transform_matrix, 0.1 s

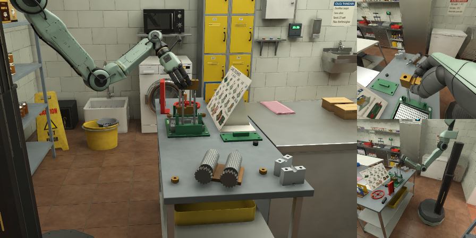R 695 136 1122, 55 0 -84, -2 -100 -1, 18, tips 20 37 149, 27 74 150, 5 74 150, -16 74 145. Base. Camera 517 -1319 1460, 9 94 -33, 100 -9 0
matrix: 0.835 -0.017 0.549 0.695 -0.020 -1.000 0.000 0.136 0.549 -0.011 -0.836 1.122; gripper: 0.018; thumb: 0.020 0.037 0.149; index: 0.027 0.074 0.150; middle: 0.005 0.074 0.150; ring: -0.016 0.074 0.145
base: 0.000 0.000 0.000

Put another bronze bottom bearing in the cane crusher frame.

matrix: 0.820 0.018 0.572 0.694 0.023 -1.000 -0.001 0.136 0.572 0.014 -0.820 1.121; gripper: 0.003; thumb: 0.022 0.063 0.140; index: 0.027 0.058 0.145; middle: 0.006 0.066 0.147; ring: -0.016 0.071 0.144
